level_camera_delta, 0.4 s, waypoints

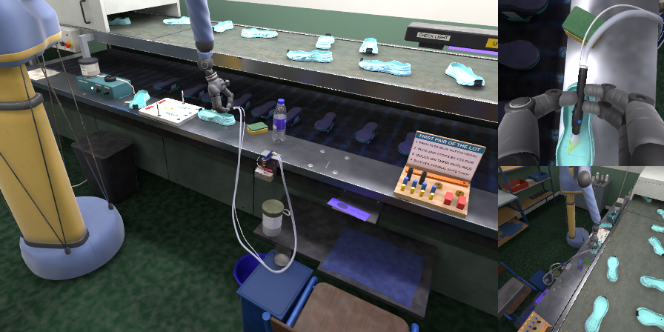R -105 726 1635, 40 92 -5, -49 17 -85, 6, tips 0 -16 158, 15 13 159, -15 12 160. Base. Camera 1562, 0 55 83, 100 -1 0

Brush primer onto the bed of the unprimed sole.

R500503499500499499494t500517489i500486492m500485491 B500500500
